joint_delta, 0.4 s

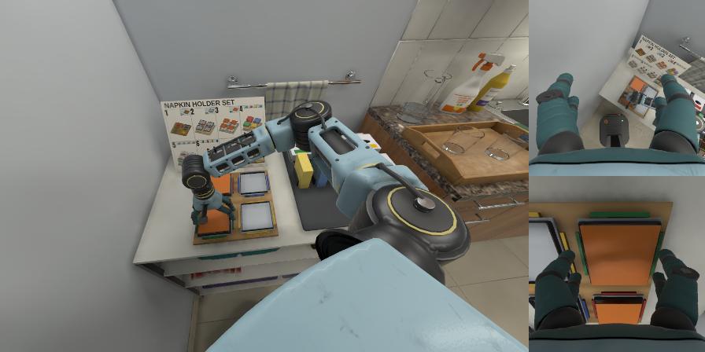R joints 86 36 -106 101 83 -73 11, 452 -122 53, 0 0 -100, 57 82 0, 110, tips 19 -63 131, 19 63 131, -19 63 131, -19 -63 132. L joints 164 -5 -122 32 -40 101 -56, 446 31 709, 64 -7 -77, -4 -100 6, 112, tips 19 66 131, 19 -66 131, -19 -66 131, -19 66 131. Torso joints 705. Base. Head -41 49. Camera 113 -52 602, 49 -44 -75, -66 -75 0

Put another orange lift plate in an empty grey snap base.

R568688493668516463457501t500497500i500502500m500503500r500498500 L497495500489500505496500 T499 B500500500
